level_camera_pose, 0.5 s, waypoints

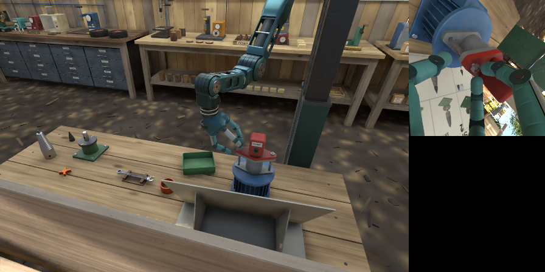R 115 478 647, 68 72 -12, 71 -69 -11, 34, tips 0 -47 153, 13 8 154, -12 7 152. Base. Camera 692, -1 56 83, 100 1 0
R529619412568572488571431489034t500500500i500500500m500500500 B500500500

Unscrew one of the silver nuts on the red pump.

R530621414526572435527430433034i499499499m500501500
